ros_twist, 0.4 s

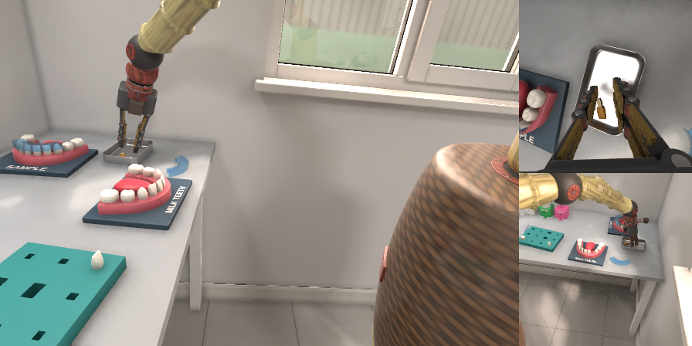R 925 -168 843, 38 -7 -92, -70 -68 -24, 26. Camera 258 409 1153, 35 -84 -42, -90 -43 10

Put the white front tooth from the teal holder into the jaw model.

twist: {linear: {x: -0.079, y: 0.063, z: 0.096}, angular: {x: 0.04, y: 0.04, z: -0.06}}
gripper: {position: 0.026}
